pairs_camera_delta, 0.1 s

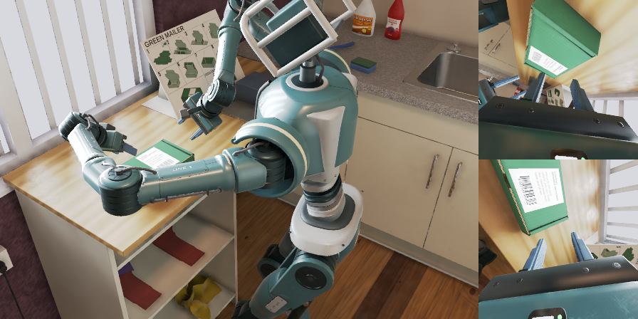R -154 -93 1473, -51 40 76, -62 -79 0, 49. L -326 -25 1389, 37 26 89, -91 -8 40, 50. Base. Camera 1832, -1 -81 -59

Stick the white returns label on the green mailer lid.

R: position x=+18 y=-22 z=+11 rotation rx=+0.3 ry=+0.3 rz=+0.1 grip=+3 | L: position x=-14 y=+4 z=-23 rotation rx=-0.1 ry=+0.2 rz=+0.1 grip=+1 | base forward=+0 left=+0 turn_left=+0.0
